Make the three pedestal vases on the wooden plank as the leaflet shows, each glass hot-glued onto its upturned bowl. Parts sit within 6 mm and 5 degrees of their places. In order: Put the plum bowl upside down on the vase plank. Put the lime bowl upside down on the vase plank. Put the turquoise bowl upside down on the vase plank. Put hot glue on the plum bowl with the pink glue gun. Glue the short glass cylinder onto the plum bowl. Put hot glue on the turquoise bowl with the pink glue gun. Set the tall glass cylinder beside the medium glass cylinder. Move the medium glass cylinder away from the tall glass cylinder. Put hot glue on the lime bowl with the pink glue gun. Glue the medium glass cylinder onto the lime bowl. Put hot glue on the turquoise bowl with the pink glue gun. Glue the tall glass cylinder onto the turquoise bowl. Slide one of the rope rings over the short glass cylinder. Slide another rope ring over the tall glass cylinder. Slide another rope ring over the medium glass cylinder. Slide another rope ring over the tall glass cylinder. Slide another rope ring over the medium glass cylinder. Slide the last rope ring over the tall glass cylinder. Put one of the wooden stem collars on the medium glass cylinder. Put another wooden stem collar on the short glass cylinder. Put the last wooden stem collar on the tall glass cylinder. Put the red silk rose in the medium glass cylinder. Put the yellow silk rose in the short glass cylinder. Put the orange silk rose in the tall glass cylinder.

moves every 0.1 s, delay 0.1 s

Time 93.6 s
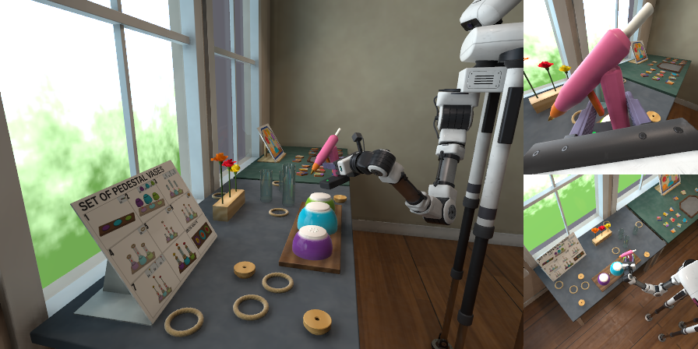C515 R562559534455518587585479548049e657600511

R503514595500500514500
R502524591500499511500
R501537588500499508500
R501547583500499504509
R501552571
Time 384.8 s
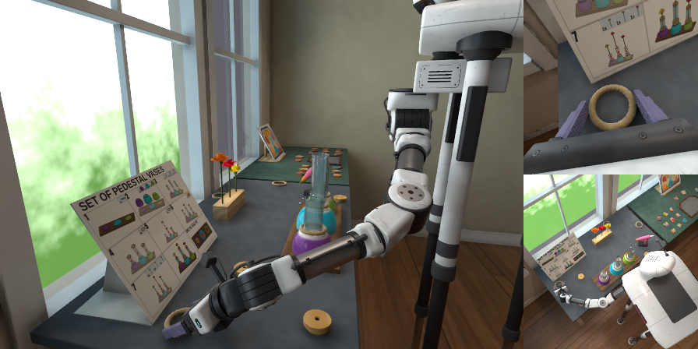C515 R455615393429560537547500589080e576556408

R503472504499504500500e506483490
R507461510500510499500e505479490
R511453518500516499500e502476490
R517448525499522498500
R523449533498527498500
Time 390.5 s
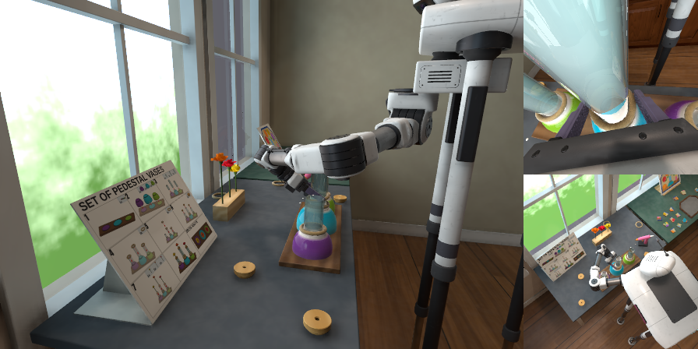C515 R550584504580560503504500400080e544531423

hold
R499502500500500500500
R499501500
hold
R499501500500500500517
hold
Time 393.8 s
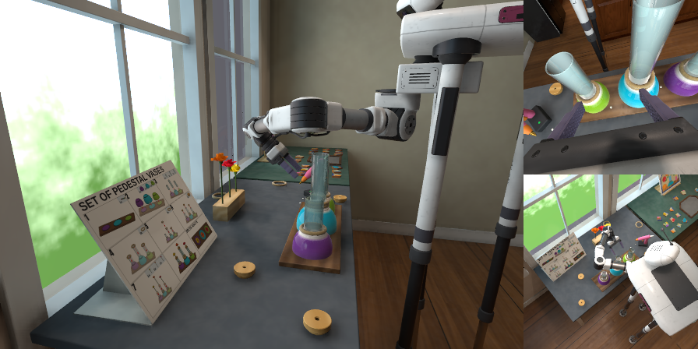C515 R533569530571568482476500403097e529511458

B515479501
B508488501
hold
hold
hold
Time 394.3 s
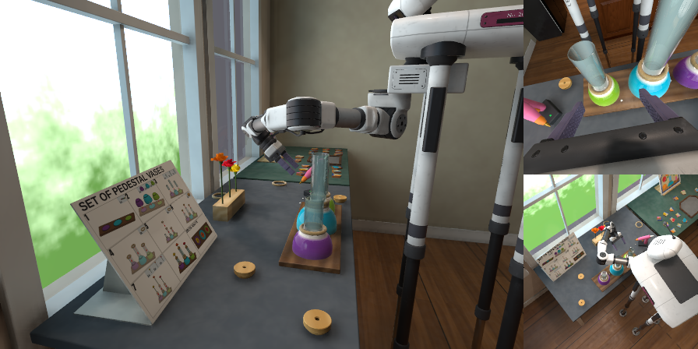C515 R532569539571568482476500403097e527511469

hold
hold
hold
hold
R500498506500500500508
R499496515
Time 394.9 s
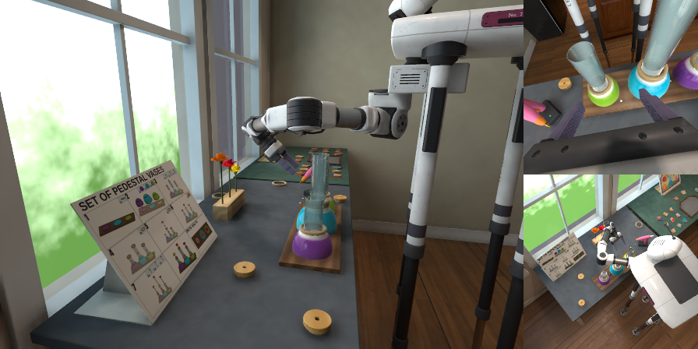C515 R532569539571568482476500403097e527511469

R498494530
R497496544
R497500557501500500500e480505547
R497505564501499500500e481506554
R497509568501496501500e484509556
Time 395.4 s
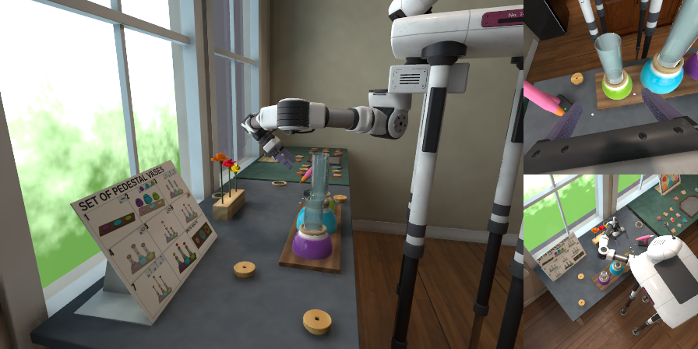C515 R530568557571568482476500403105e520512483

R497511570501491501500e488513554
R497512571502484500500e493512544
R497512572502478500500
R497513573503474500500
R496514573503471498500e499517528
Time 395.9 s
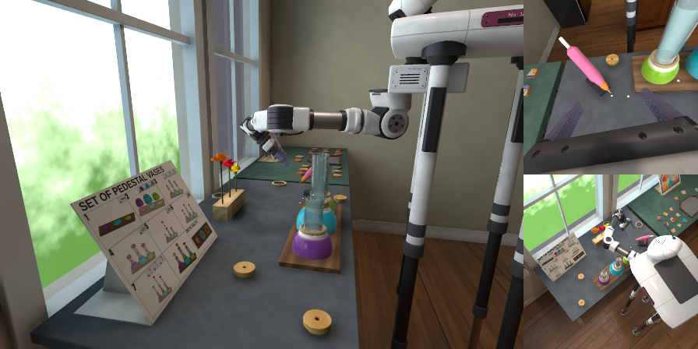C515 R529573593573568498496501400105e514518509

R495519570503470496500e501519522
R494524567503470495500e502523521
R494532563503470494500e504530517
R494538559504471493500e505535518
R494539552504474493500e507535515
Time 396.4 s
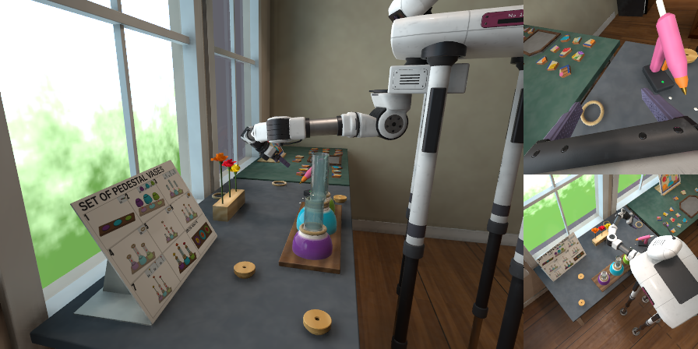C515 R526584629569563537545503411105e515529523

R495534544503478493500e508531514
R496524531503483495500
R497516519502489497500
R497507508e503512502
R499502503501498499500e502507499
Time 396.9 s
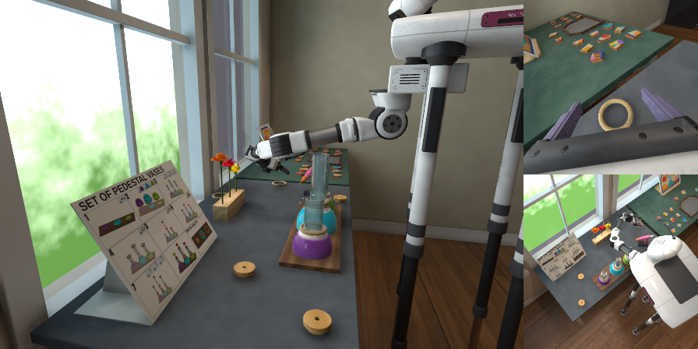C515 R525599648558554561572500431105e518543530

R499500500e500503499
Re500500499
hold
hold
hold
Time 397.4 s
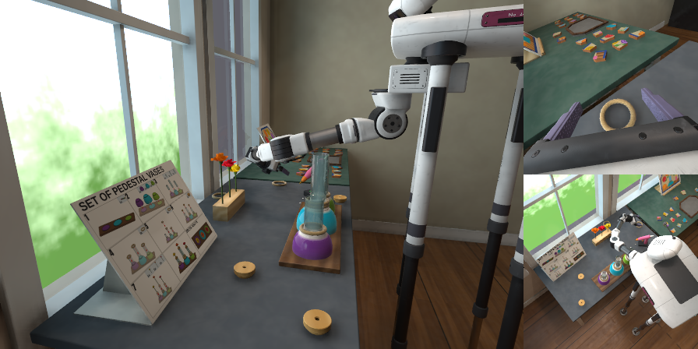C515 R524600649558553562573500432105e519545530

R501504500
R501509501
R502517501
R502523501
R502527500
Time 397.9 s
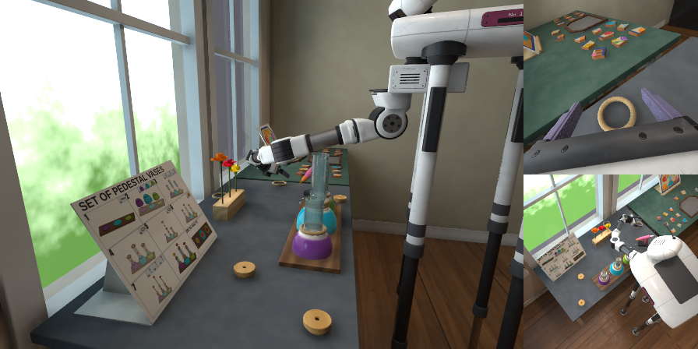C515 R525605649558553562573500432105e520547531

R500526500
R500519500
R500512500
hold
hold
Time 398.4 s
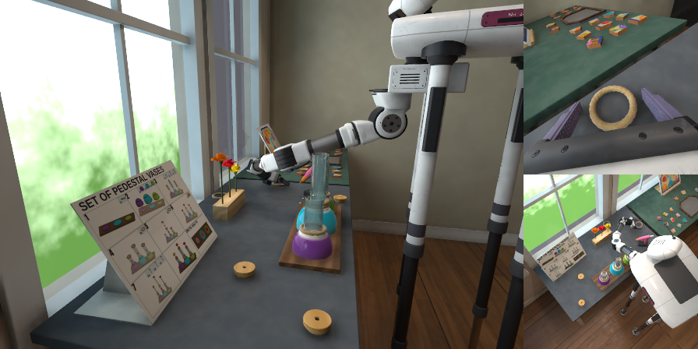C515 R525615649558552562573500432105e523554533

R500501500500500501460
R500501500500500501460
R500501500500500501460
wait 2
R499501501500499501460
R500501501500499501460
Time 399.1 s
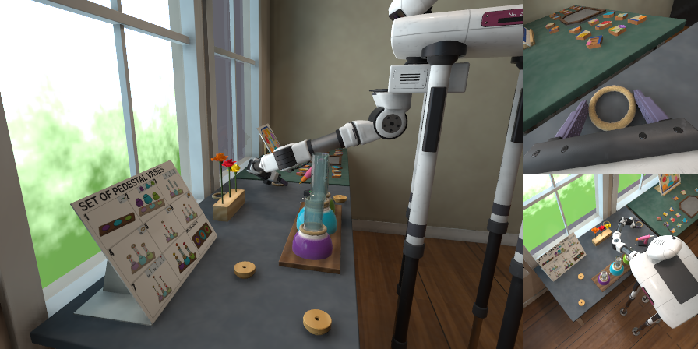C515 R525615649558553562573500432080e523554533

R500501501500500500490
R500501500500500500490
R500497500500500501490
R500490500
R501478497500502500500e493484494
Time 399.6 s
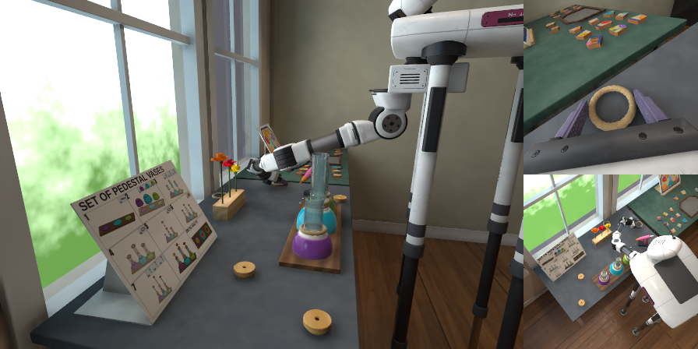C515 R525614649557553562573500432080e522554533

R503467491499504501500
R508457482498509502500
R512450474498513502500
R515447466497517503500e489462483
R517448459497520504500e490458483
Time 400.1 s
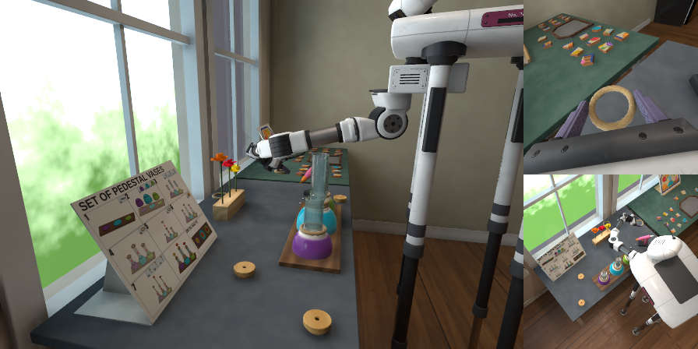C515 R529594641564556553564501423080e518542526

R518452452497521504500
R519458447497521504500
R521464441497521504500
R522470437497521505500e499474467
R521472436498521505500e502473465
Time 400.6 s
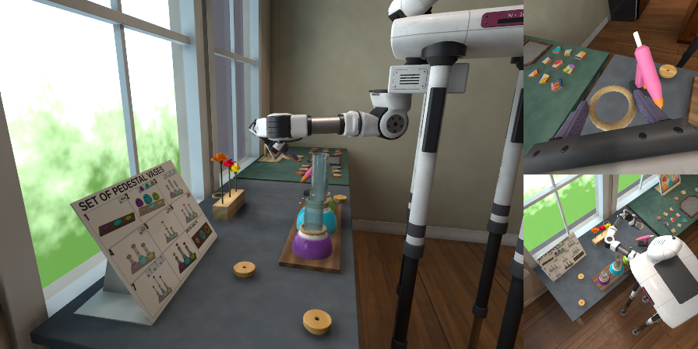C515 R539571615572564525532501405080e514524513

R520473436498519504500e504476464
R520474436499516503500e508478457
R519474435499512502500e511481453
R518475435499507501500e516485448
R516475436499504500500e521485444
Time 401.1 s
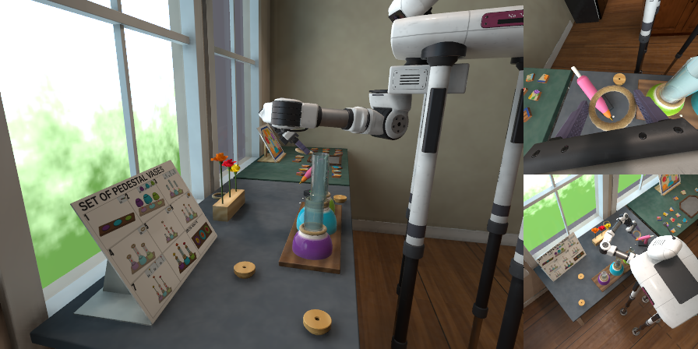C515 R549558582571570505506500400080e518512492

R515481435e527489442
R514487436e532493441
R512496442e533501446
R508502450e531503456
R505506464
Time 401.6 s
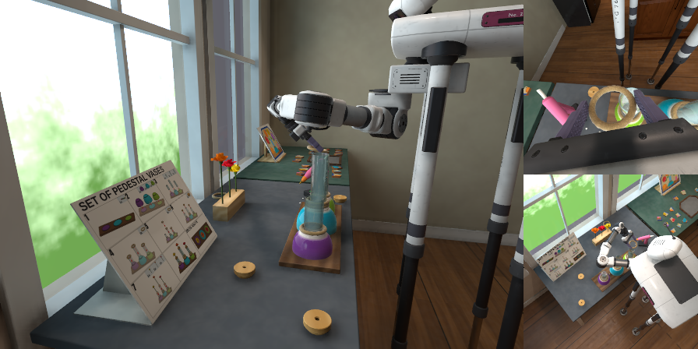C515 R557551550571570503504500400080e532507462

R502505477
R501503489
hold
hold
hold
hold
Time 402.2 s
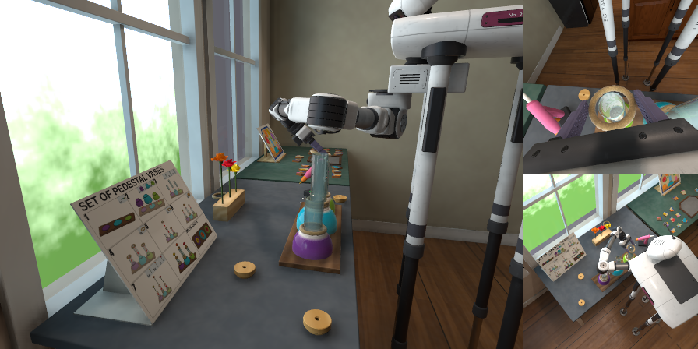C515 R558553542572570503504500400080e540509453

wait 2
R502502500500500500505
R504505501
R507508502
R508509503500500499500
R505509502500500498500
R501507501500500497500
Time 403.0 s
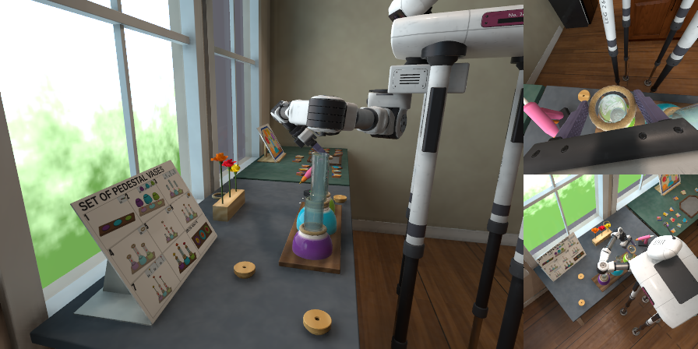C515 R560556543572569503504500400080e539510453

R499506501500499497500
R498506500500500497500
R497506500500500496500
R497506500500500496500
R497506500500500495500
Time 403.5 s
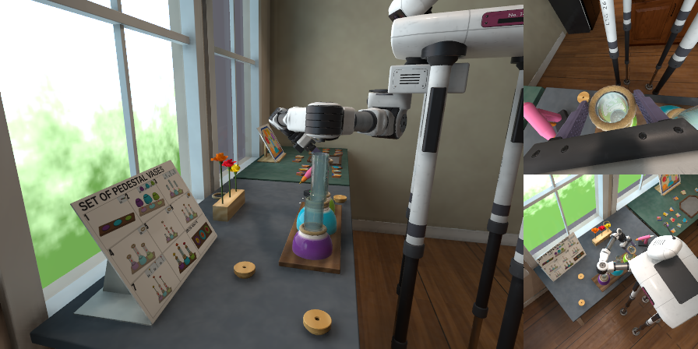C515 R560559543576565503504500400080e538514454

R498508500500500494500
R499512500501500493500
R500518500501500493500
R500528500500500494500e498519502
R500537500e498519503
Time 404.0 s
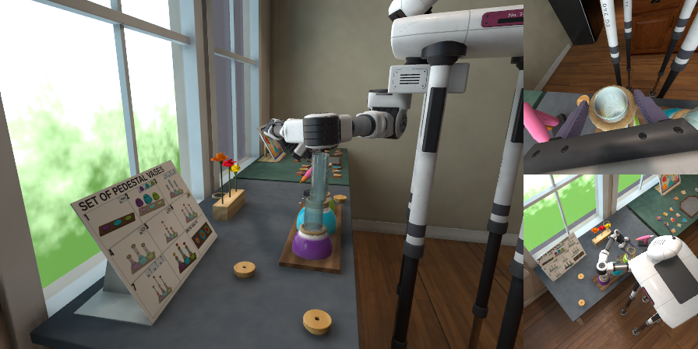C515 R559565543583555503504500400080e537522455

R500544500e498520504
R500545500
R500538500500500500500
R500529500
R500519500
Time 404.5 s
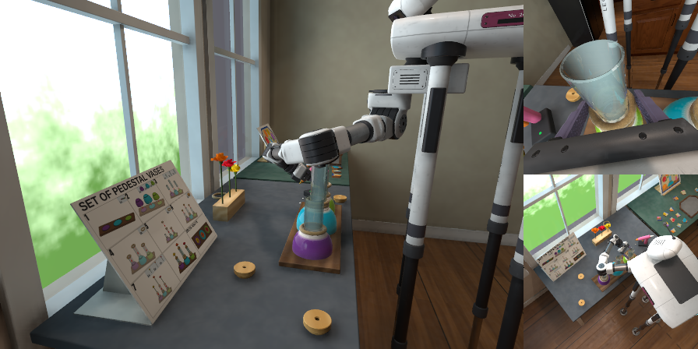C515 R560585543585553503504500400080e536533457

R500511500
R500504500
hold
hold
R500501500500500500517
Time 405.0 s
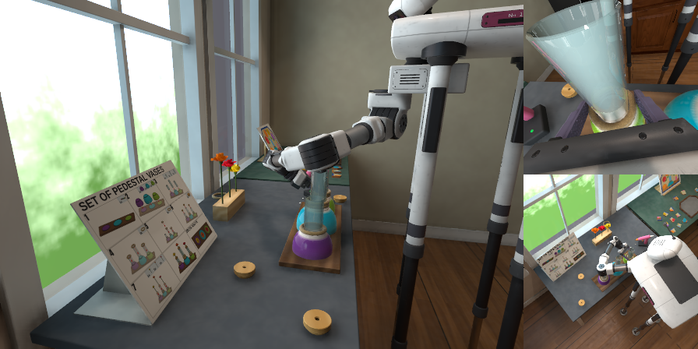C515 R560591543585553503504500400080e536536457

hold
hold
hold
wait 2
R496498499
R491494499
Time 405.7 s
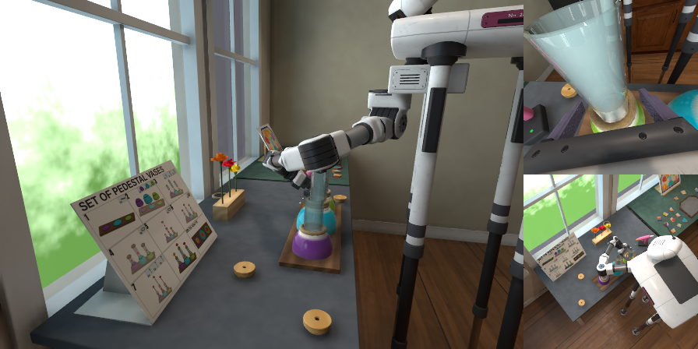C515 R560591543585553503504500400097e536536457

R482487500500501501500
R471479501501502502500
R465475504503505504500
R464475509506510508500e484482519
R466481517509516511500e480481526
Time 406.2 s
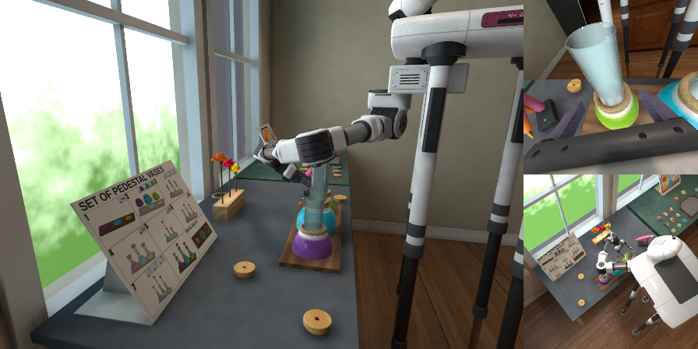C515 R548583543583556502501502400097e533531460

R468490524511520514500
R469498529511523515500
R469503532510525516500e478485544
R468505534509526515500e480477546
R467505534508527514500e483480548
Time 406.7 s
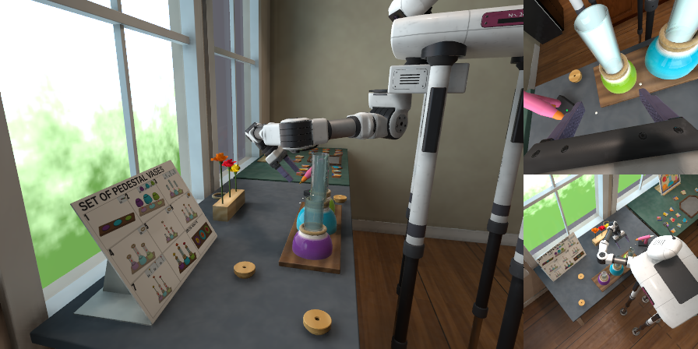C515 R531579555565575486463515408097e522524478

R466505534507528514500e487483547
R466505534506528513500e490478549
R466504534504529512500e494477547
R466504534503529512500e496486547
R465505533501530512500e499492545
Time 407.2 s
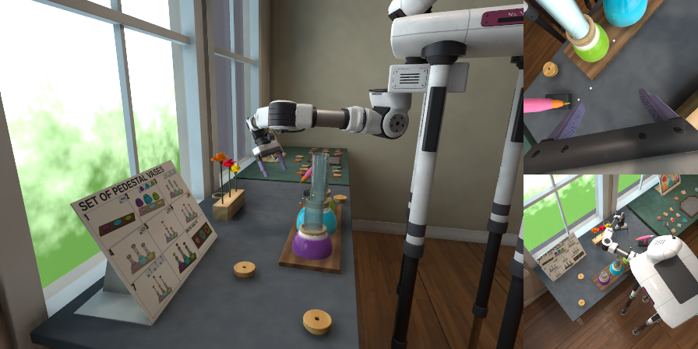C515 R513581573535589470421511440097e515513504

R463505532499530511500e501494544
R462505530497530510500e503495543
R460505527496530510500e504497540
R457505525494530510500e506498538
R456506523493529509500e507499537
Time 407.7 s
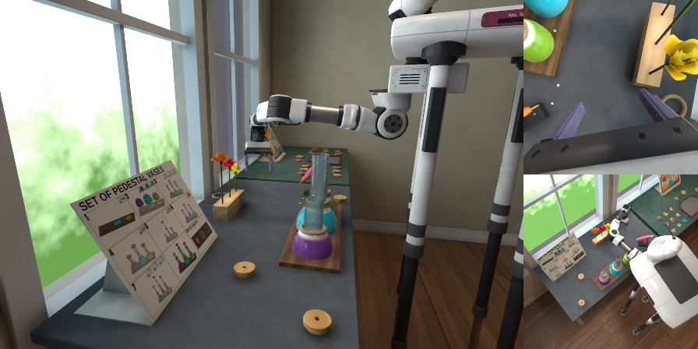C515 R494583589499591459401495489097e516510527

R456506523491529508500
R455505522489529509500
R456507520487528509500
R457510515485527508500
R460516507484526508500
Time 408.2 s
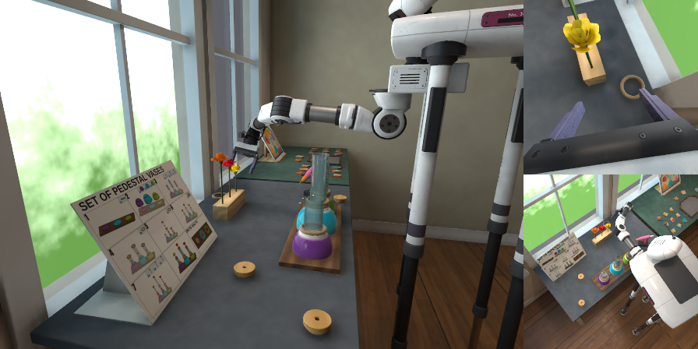C515 R471586600464580453410484541097e520512545

R462522498483526508500
R466525492482524508500
R471525489483520507500
R477521490486515505500
R485515492490511504500e498516496
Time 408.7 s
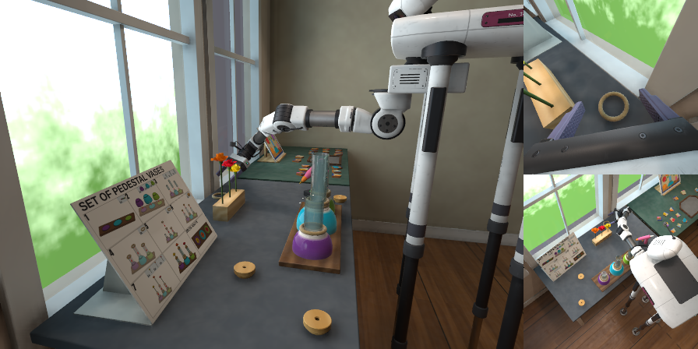C515 R453596600435560453438494578097e522521552

R492508496495506502500e498511496
R497504497498502501500e499505496
hold
hold
hold
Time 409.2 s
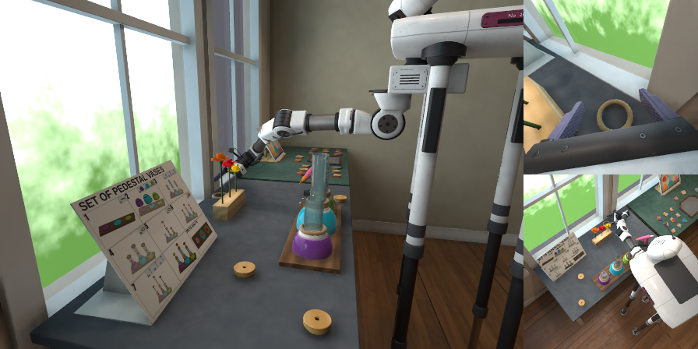C515 R449600598428553454446500584097e522525551

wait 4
R500501500
hold
hold
hold
R500503499500500500508
R500508498
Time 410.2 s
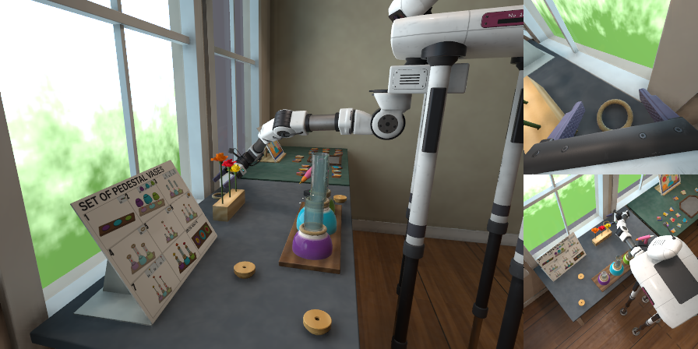C515 R449600598428553454446500584097e522525551

R499517497e501514497
R499524497e502522497
R500527497e503524500
R500525499
R500518500
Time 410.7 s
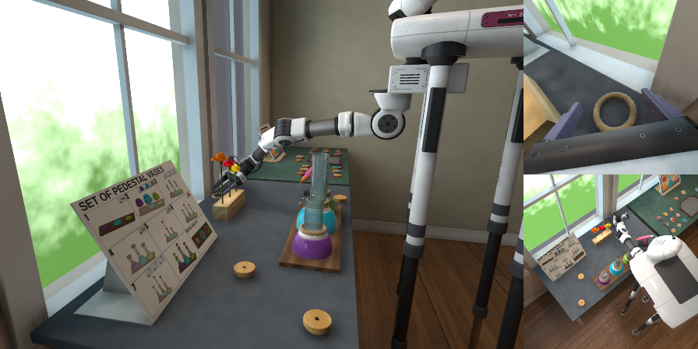C515 R449611596429553454446500584105e522533551

R500512500
hold
hold
R500502500500500500460
R500502500500500500460
R500502500501500500460
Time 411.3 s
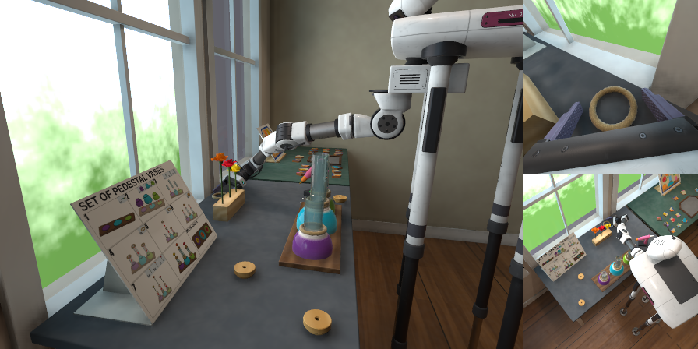C515 R449615596428552454446500584105e524537552

R500501501501501500460
R499501502501501500460
R499501501501501500490
R500501500501500500490
R500497500501500500490
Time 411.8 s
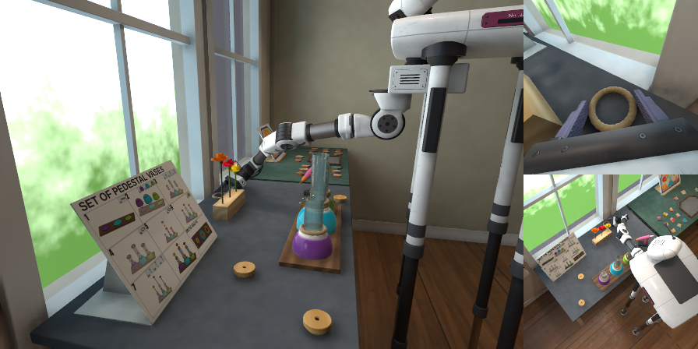C515 R449615596428552454447500584080e524537552

R500492500
R500480500
R500468500
R500456500e492469490
R500448500e493463491
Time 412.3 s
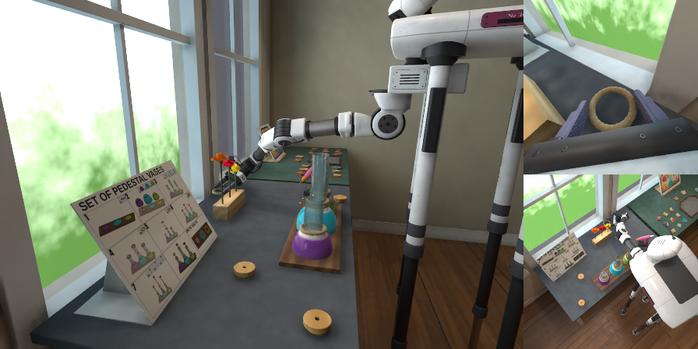C515 R449607596428553455447500585080e522532549

R500442499
R500439500
R500438499
R500439500e501463492
R500444499e502467494
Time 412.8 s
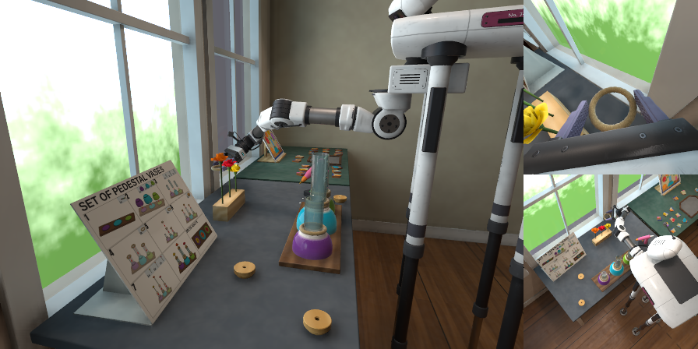C515 R449577596428553455447499585080e519513543

R501452500e503473496
R501466500e503481496
R500479500
R499491500
R499497500
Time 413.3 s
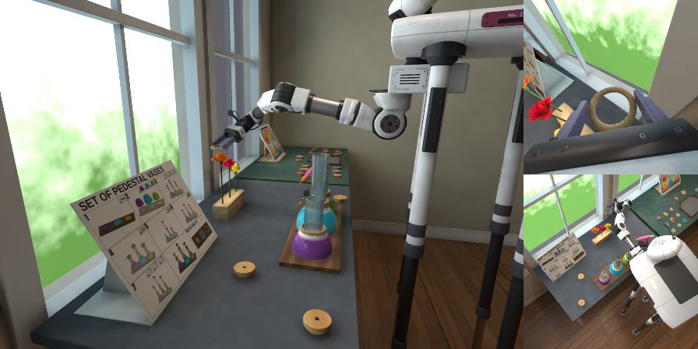C515 R449556596428553455446500584080e520500540

hold
hold
B497501500
B490501500
B479502500
B468503500
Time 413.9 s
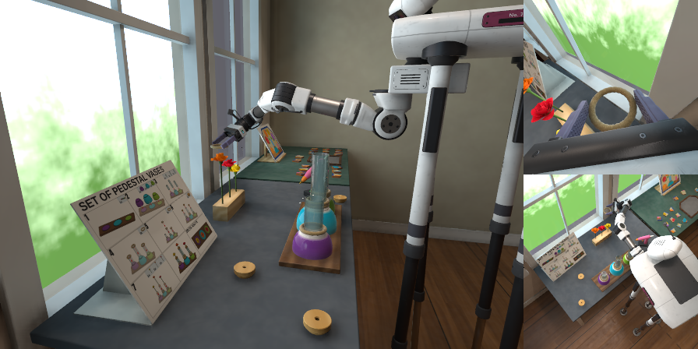C515 R450556595428553454446500584080e522500539

B457504500
B449505500
B441506500
B436506500
B433506500
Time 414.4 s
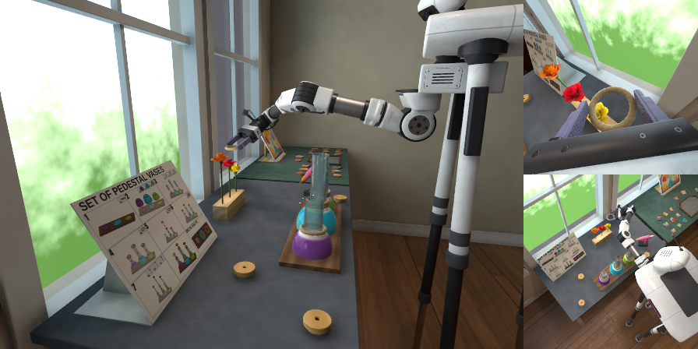C515 R469555583428553454446500584080e541500527

B431507500
B431507499
B433507500
B438506500
B444505500
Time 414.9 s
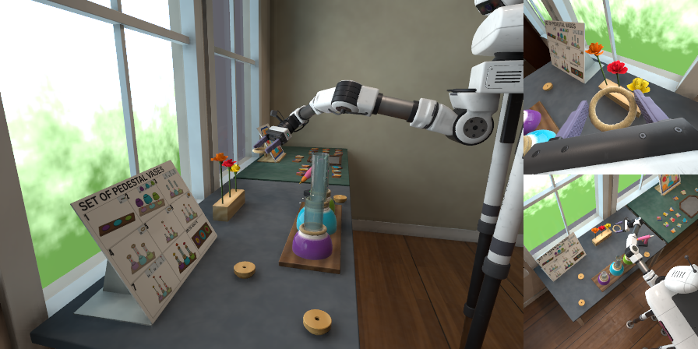C515 R500555565428553455446500584080e572500509

B451505500
B460504500
B470503500
B481502500
hold
